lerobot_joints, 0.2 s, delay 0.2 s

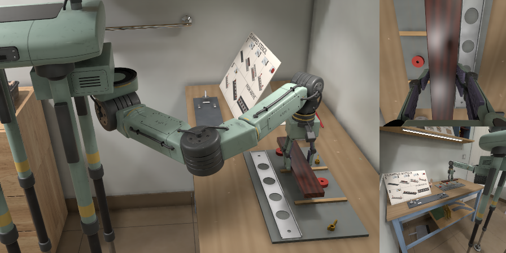R joints 61 91 -79 93 92 -100 -53, 747 -136 100, 0 0 -100, -100 8 0, 55. Torso joints 607. Base. Camera 307 -1112 809, 10 87 -49, 99 -14 -4
{"j1.pos": 61.0, "j2.pos": 91.2, "j3.pos": -79.4, "j4.pos": 93.5, "j5.pos": 91.9, "j6.pos": -100.5, "j7.pos": -52.9, "grip.pos": 46, "t1.pos": 607.3, "forward.pos": 0.0, "left.pos": 0.0, "turn_left.pos": 0.0}

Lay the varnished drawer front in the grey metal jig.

{"j1.pos": 58.1, "j2.pos": 92.0, "j3.pos": -79.1, "j4.pos": 103.8, "j5.pos": 94.6, "j6.pos": -100.1, "j7.pos": -39.4, "grip.pos": 38, "t1.pos": 605.4, "forward.pos": 0.0, "left.pos": 0.0, "turn_left.pos": 0.0}
